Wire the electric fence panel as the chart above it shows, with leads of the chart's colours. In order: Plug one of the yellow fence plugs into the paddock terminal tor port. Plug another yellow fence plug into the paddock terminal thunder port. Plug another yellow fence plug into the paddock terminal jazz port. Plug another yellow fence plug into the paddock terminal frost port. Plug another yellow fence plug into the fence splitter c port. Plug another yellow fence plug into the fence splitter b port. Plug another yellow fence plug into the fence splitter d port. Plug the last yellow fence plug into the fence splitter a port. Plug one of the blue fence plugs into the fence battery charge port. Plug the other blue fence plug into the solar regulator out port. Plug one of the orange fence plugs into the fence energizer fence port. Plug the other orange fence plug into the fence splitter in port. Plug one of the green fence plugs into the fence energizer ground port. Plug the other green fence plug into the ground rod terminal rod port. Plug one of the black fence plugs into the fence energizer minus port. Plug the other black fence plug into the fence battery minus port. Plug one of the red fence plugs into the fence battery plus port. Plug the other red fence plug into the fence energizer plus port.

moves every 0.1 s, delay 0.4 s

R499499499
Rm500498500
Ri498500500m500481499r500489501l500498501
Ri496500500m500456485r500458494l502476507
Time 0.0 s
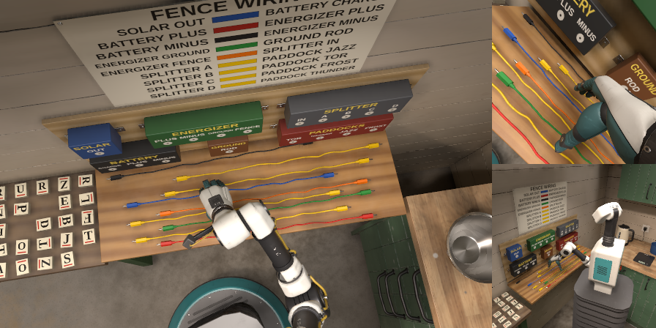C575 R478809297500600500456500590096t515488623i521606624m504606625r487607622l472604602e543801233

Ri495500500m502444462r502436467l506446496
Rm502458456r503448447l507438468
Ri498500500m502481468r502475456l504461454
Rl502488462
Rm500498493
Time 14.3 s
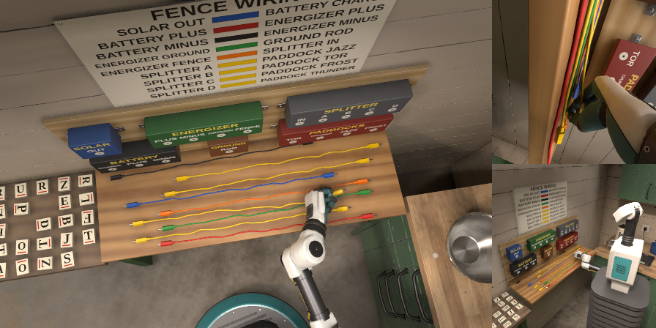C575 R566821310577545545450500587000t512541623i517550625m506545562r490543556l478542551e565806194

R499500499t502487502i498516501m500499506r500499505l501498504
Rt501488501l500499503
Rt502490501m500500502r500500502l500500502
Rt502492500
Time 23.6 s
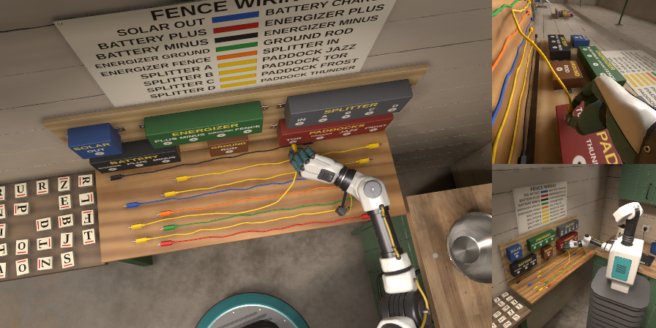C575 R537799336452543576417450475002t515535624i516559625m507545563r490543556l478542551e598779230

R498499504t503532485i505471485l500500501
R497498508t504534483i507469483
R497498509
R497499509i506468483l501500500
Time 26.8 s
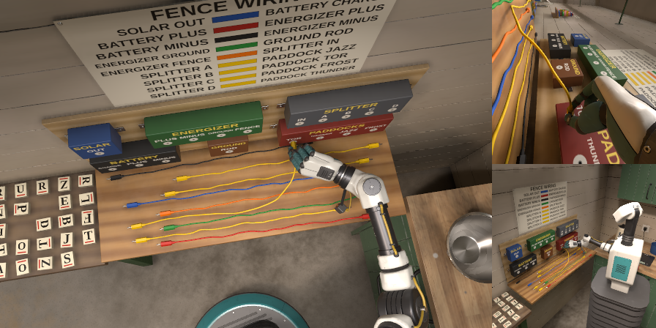C575 R536799337452543577417450475002t516535624i516560626m507544567r490541560l479541554e597779231

Rt501502499i501498499
R499498499t500501500i500499500
Rt500498500i500502500
Rt500496500i499504500
Rt500493500i499507500m500500502r500500502l500499501
Rr500499503
Ri500503500m499501503r500499504l500500502
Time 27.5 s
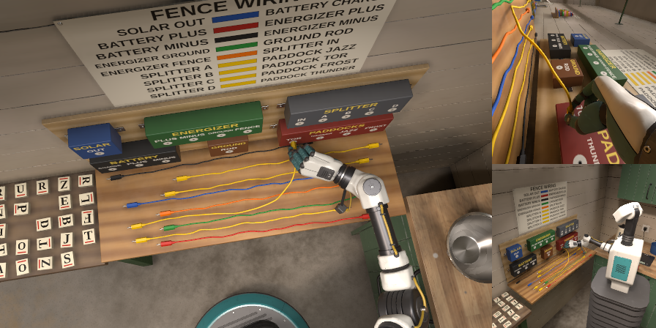C575 R536799337452543576417450475004t516534624i516561626m507544567r490541560l479541554e597779231

Rt499498500m499500502r500499503l500500502
Rm500500502
Rm500500502r500500502l500500502
Rm500500502
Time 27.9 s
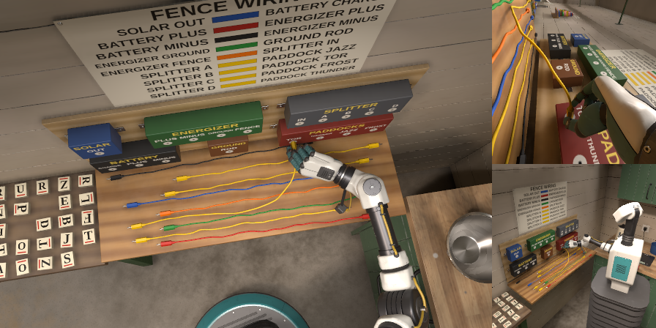C575 R536799337452543576417450475013t516527624i515567626m507544569r490540563l479540556e597779231

Rm500500502l500500502
Rm500500502
hold
R503495493500501499500t500498500i500502500m500500501l501499501
R509489483500502499500
R515489479499505498500
R518493485498510496500
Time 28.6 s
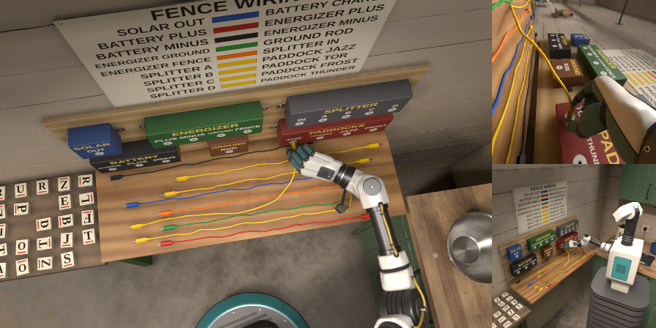C575 R536799337452543576417450475014t515527624i515567626m506544573r490540566l478540559e597779231

R518498491497514495500
R518501495496515494500
R516501497496514495500
R512500498497512496500
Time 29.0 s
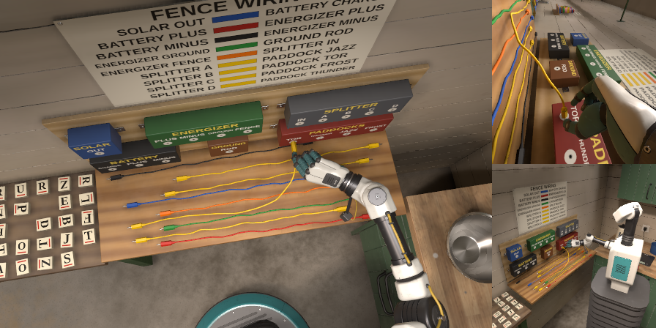C575 R544796331462546580413454486017t515525624i515569626m506544574r490540566l479539560e609773224

R509499499498510496500
R508499499499509496500
R509499499499509497500
R511500499498510497500
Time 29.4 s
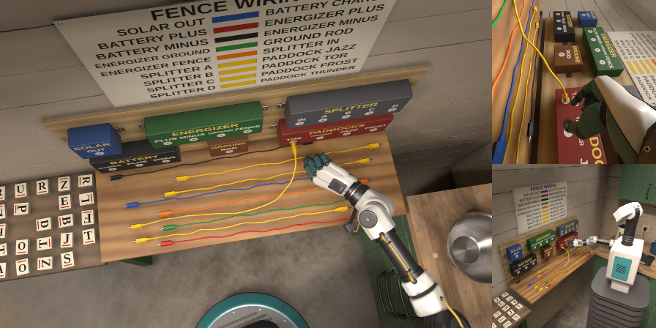C575 R551797330479552583409459503017t515525624i515569626m506544574r490540566l479539560e615769218

R512500499498511496500
R512501499498512495500
R515501499497514494500
R518501500496516494500
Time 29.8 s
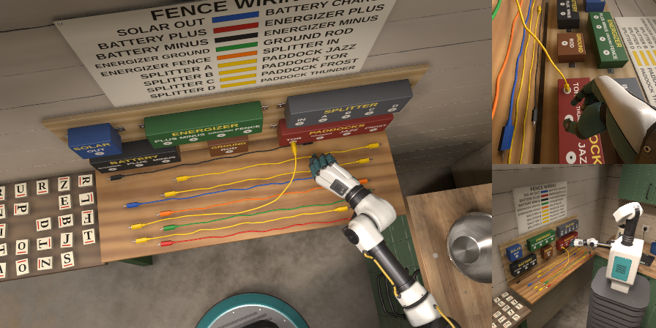C575 R556798330492555583408464516017t515525624i515569626m506544574r490540566l479539560e613774214

R520502500496518493500
R521502500497518493500
R521503500497518493500
R521503500496518493500
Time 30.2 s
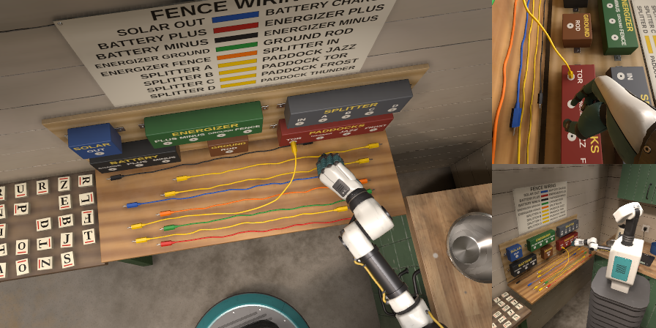C575 R563799330513558580411472535017t515525624i515569626m506544574r490540566l479539560e610779211

R520502500496518493500
R520502501496518493500
R520504502496517493500
R520505502496517493500
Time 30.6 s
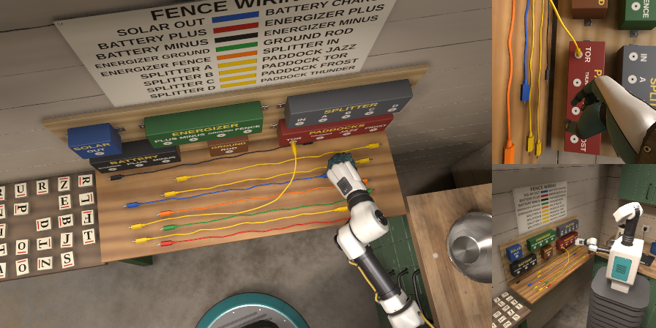C575 R575801330541560569422484561017t515525624i515569626m506544574r490540566l479539560e605784210

R518507503496516493500
R516510506497514494500
R509519512498509496500
R502527516499504498500
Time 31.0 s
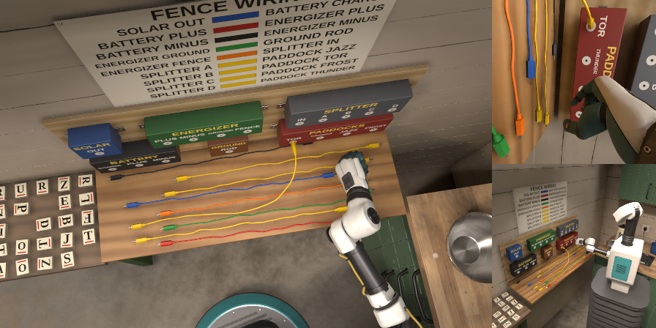C575 R584803330560559554437494577017t515525624i515569626m506544574r490540566l479539560e597789213

R498521513
R498507505
hold
R499498498
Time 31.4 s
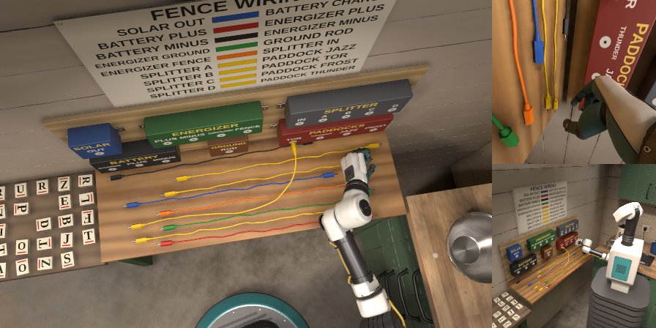C575 R588811335570557543448500585017t515525624i515569626m506544574r490540566l479539560e585794218

hold
hold
hold
hold
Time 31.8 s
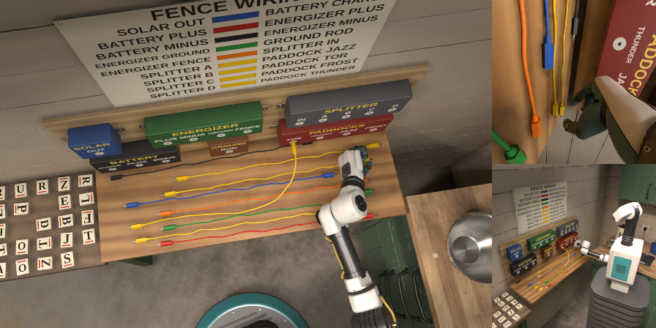C575 R588813336570556543448500585017t515525624i515569626m506544574r490540566l479539560e583795219

R499506499
R499514499
R499517499
R499514499
R499512499
R499510499
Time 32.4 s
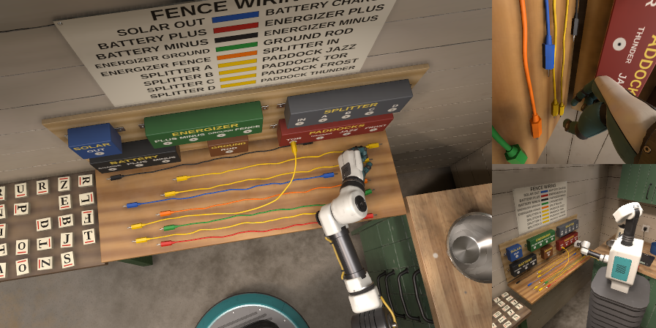C575 R588815336570556543448500585017t515525624i515569626m506544574r490540566l479539560e583795218

R499506499
hold
hold
Rt501506500i500495500
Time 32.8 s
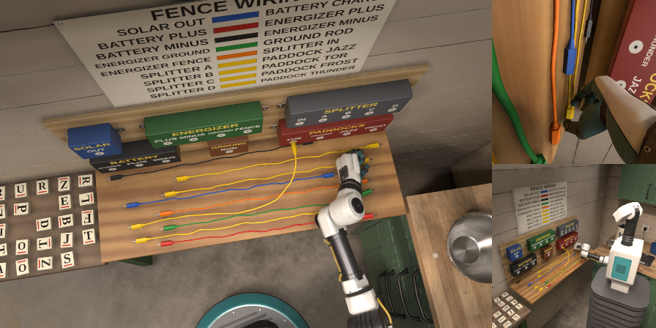C575 R588822336571556543448500585017t515525624i515569626m506544574r490540566l479539560e581796217

hold
Ri501494500
Rt501505500i501493500
Rt501504500i501492499
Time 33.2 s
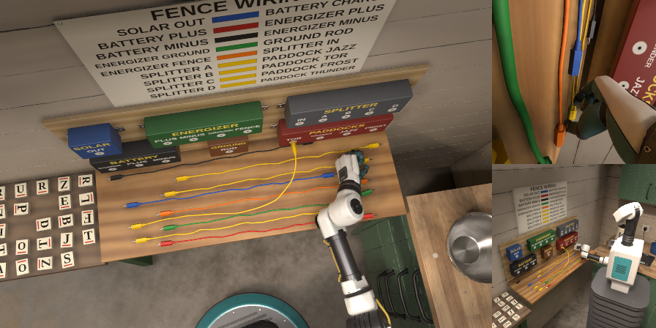C575 R588822336570556544448499585015t513526624i515568626m506544574r490540566l479539560e581796217

Rt501504500i501491499
Rt501505500i501490499
R501503498t501505500
Rt501505500i502490499
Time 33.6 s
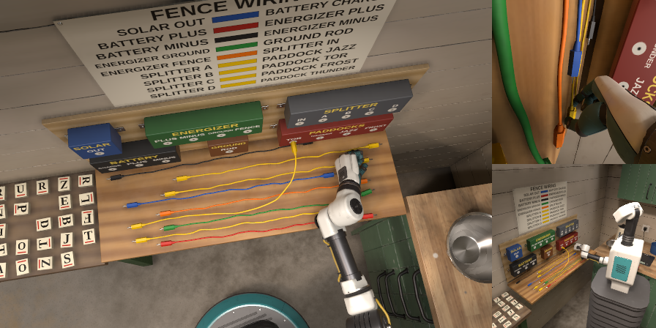C575 R587822336570556544447499585008t514531624i515565627m506544574r490540566l479539560e581796217

Rt501505498i502490497
Rt502512496i503482494m500500498r500500498l500500498
Rt503519492i505476490m500500497r500500497l500500497
Rt503519492i505476490l501500497
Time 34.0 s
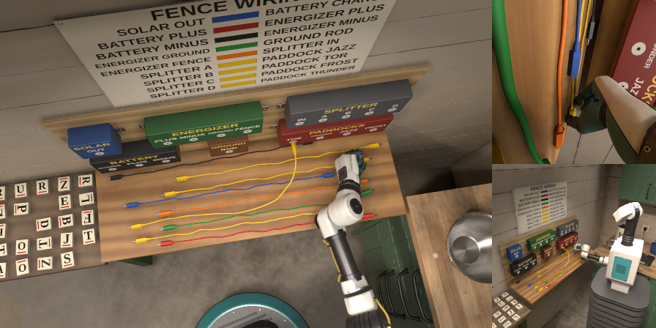C575 R587822336570556544447499585004t514534625i515562627m506544574r490540566l479539560e581796217

Rt502520493i503475490m500500497r500500497l501500497
Rm500500497r500500497
Ri493485493m500500497l500500498
Rt512515495i496485493m500500497r500500497l500500498
